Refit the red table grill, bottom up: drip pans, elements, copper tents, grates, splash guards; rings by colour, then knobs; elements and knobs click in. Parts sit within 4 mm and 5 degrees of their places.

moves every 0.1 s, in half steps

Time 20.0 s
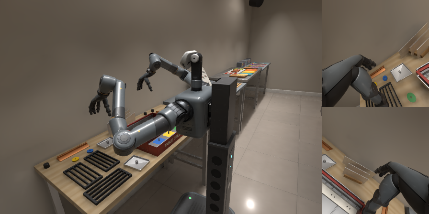C519 R466579583499600500416499554096t517487622i529606624m506607625r482607621e550566624 L409593501501600500584499446096t517513622i529394623m506393625r482393621e456599420

hold
R500498500 L500498500
R500490500e500490500 L500490500e500490500
R500480500e500480500 L500480500e500480500
R501472498e500472500 L501472498e501472498
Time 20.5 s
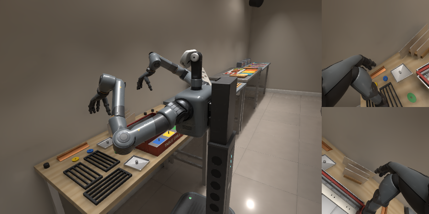C519 R466577583499600500416499554096t517487622i529606624m506607625r482607621e550563624 L409591501501600500584499447096t517513622i529394623m506393625r482393621e456596420

R503466500e500466500 L503466500e500466500
R500456500e500458500 L502456501e499458502
R500450500e498454499 L500448500e498452503
R500448500e498454499 L500448500e499452502
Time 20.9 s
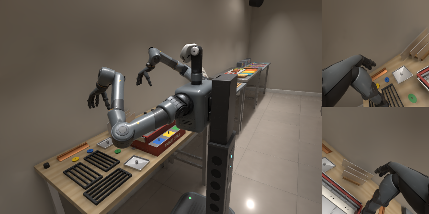C519 R466569583499600500416499554096t517487622i529606624m506607625r482607621e550555624 L409583501501600500584499446096t517513622i529394623m506393625r482393621e456588420

R500452500e500454500 L500452500e499454502
R500454500e500454500 L500454500e500454500
R500456500e500454500 L500454500e500454500
R500456500e500456500 L500456500e500456500
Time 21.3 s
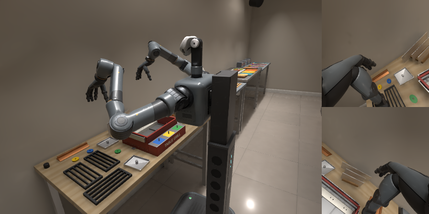C519 R466557583499600500416499554096t517487622i529606624m506607625r482607621e549545624 L409572501501600500584499447096t517513622i529394623m506393625r482393621e456578420

R500456500e500456500 L500456500e500456500
R500454500e500456500 L500456500e500456500
R500458500e500458500 L500458500e500458500
R501462498e502460501 L500460500e501460498
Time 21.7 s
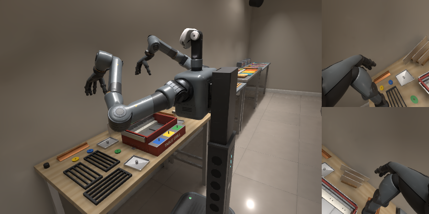C519 R466549583499600500416499554096t517487622i529606624m506607625r482607621e549535624 L409563501501600500584499447096t517513622i529394623m506393625r482393621e456568420

R502460501e502458501 L500458500e500458500
R502456501e500456500 L500454500e500456500
R500454500e500456500 L503454500e500456500
R500454500e498456499 L503456500e500456500
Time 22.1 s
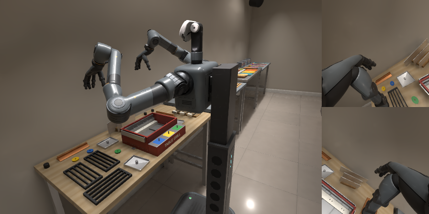C519 R466540583499600500416499554096t517487622i529606624m506607625r482607621e550526624 L409554501501600500584499447096t517513622i529394623m506393625r482393621e455559420

R500458500e500458500 L500460500e501458498
R501456498e500456500 L500456500e500456500
R500458500e500456500 L500456500e500456500
R500456500e500456500 L500456500e500456500
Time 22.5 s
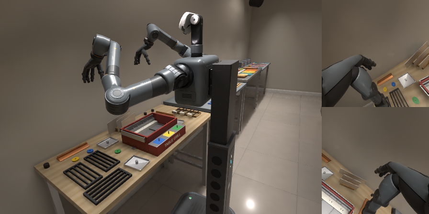C519 R466529583499600500416499554096t517487622i529606624m506607625r482607621e549517624 L409543501501600500584499447096t517513622i529394623m506393625r482393621e456549420

R500458500e500458500 L500458500e500458500
R500458500e500458500 L500458500e500458500
R500460500e500458500 L500460500e500460500
R500458500e500458500 L500458500e500458500
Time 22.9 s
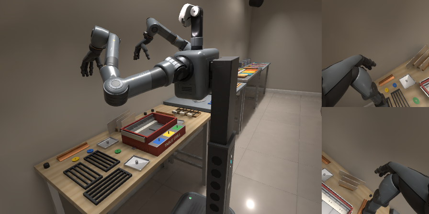C519 R466520583499600500416499554096t517487622i529606624m506607625r482607621e549508624 L409535501501600500585499447096t517513622i529394623m506393625r482393621e456540420

R501460498e502460501 L500460500e501460498
R503466500e502462501 L500466500e502464497
R502476501e503470502 L501476498e504472498
R500486500e502482501 L503484500e503482500
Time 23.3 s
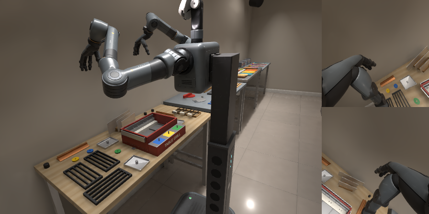C519 R466513583499600500416499554096t517487622i529606624m506607625r482607621e550500624 L409527501501600500585499447096t517513622i529394623m506393625r482393621e456533420

R500494500 L502494501
hold
hold
hold
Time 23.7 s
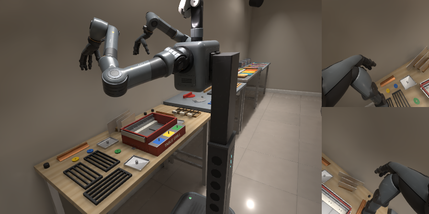C519 R466513583499600500416499554096t517487622i529606624m506607625r482607621e550499624 L409527501501600500584499447096t517513622i529394623m506393625r482393621e456532420

hold
hold
R500500497
R498506493494498501500
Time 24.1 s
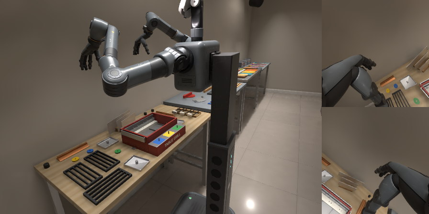C519 R466513583499600500416499554096t517487622i529606624m506607625r482607621e550499624 L409527501501600500584499447096t517513622i529394623m506393625r482393621e456532420

R494514488490496500500
R492520481487496500500
R490526473482494501500
R492530464476494502500
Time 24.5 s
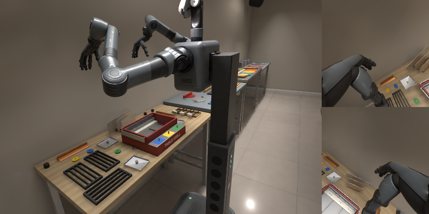C519 R464518577499599488413505550096t517487622i529606624m506607625r482607621e549503625 L409527501501600500584499447096t517513622i529394623m506393625r482393621e456532420

R491534458470494503500
R491536451465494504500
R491536446458494503500e504546505
R493532440452494501500e506546505
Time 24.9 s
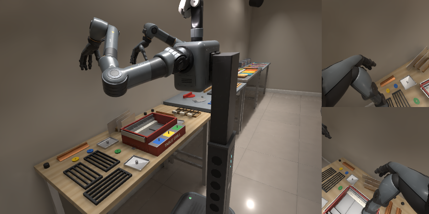C519 R462525565498592461411516543096t517487622i529606623m506607625r482607621e549511626 L409527501501600500584499447096t517513622i529394623m506393625r482393621e456532420

R495528436446496502500
R497522433442500501500
R499514434436502499500
R499502437428506499500e518574496
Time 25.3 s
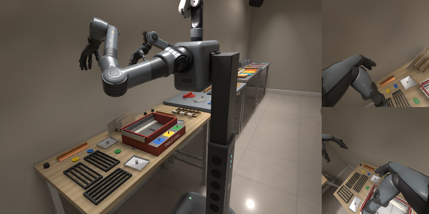C519 R462528550498566425411533531096t517487622i529606623m506607625r482607621e550525626 L409527501501600500584499447096t517513622i529394623m506393625r482393621e456532420

R499492447421510496500e528578493
R497480460418514493500e530578490
R497472478413520493500e538584483
R491466498408524489500e544586478
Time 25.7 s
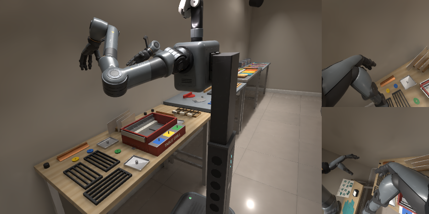C519 R461523542491519402415550517096t517487622i529606623m506607625r482607621e557541623 L409527501501600500584499447096t517513622i529394623m506393625r482393621e456532420

R488462523404528486500e550584473
R483466552400532483500e558584466
R482480581398538479500e564582458
R483496610397542478500e570578453
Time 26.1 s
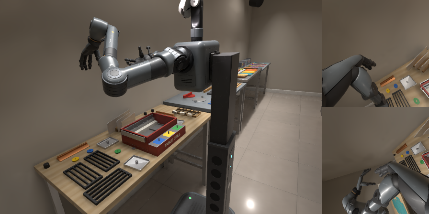C519 R456514553466453419424564494096t517487622i529606623m506607625r482607621e569559617 L409527501501600500584499447096t517513622i529394623m506393625r482393621e456532420

R488520636395546477500e576572445
R497548655395550474500e581564438
R511580670393554473500e584556431
R533614677391558472500
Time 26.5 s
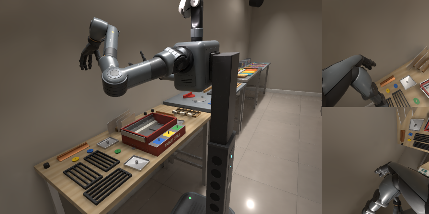C519 R455525593434425500429562467096t517487622i529606623m506607625r482607621e586572604 L409527501501600500584499446096t517513622i529394623m506393625r482393621e456532420

R557648675393562470500
R588680670392568467500
R619708661388574466500e587512420
R636712639388574466500e570504433
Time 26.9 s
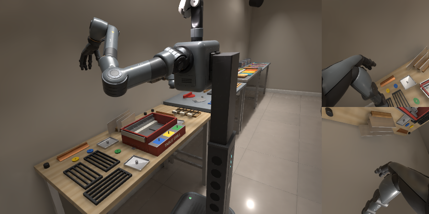C519 R477567631443475578423548459096t517487622i529606623m506607625r482607621e605578587 L409527501501600500584499446096t517513622i529394623m506393625r482393621e456532420

R623684599397564471500e543498462 L500500500
R591644565411552476500e516496492
R557606540424538481500e498494513
R532576521434528485500e488494526
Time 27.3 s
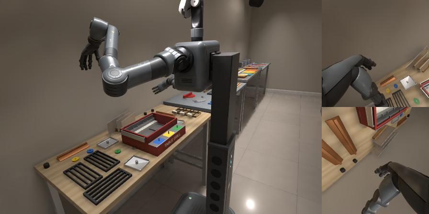C519 R496598645473537589416536460096t517487622i529606623m506607625r482607621e611577583 L409527501501600500584499446096t517513622i529394623m506393625r482393621e456532420

R518556506440520487500e481494533
R511540496444514488500e479492534
R504528485446510489500e478490536
R501520476448506489500e478490533
